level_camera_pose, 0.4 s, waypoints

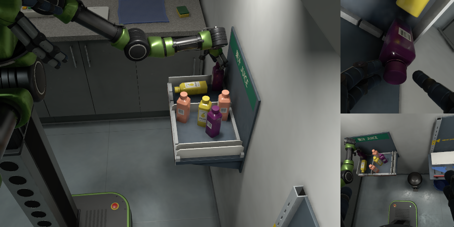R -234 386 590, 61 75 26, 20 17 -97, 126, tips 0 -75 146, 12 74 147, -12 74 147. L 231 1008 1283, 32 93 18, -53 2 85, 43, tips 0 30 145, 12 -30 147, -12 -30 147. Base. Camera 2090, 0 73 69, 100 0 0
R442596398561575526520517403126t500500500i500500500m500500500 L558752571532593518447502585043t500500500i500500500m500500500 B500500500

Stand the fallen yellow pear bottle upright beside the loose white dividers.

L556745570529594516451501587066t500512500i500488500m500488500
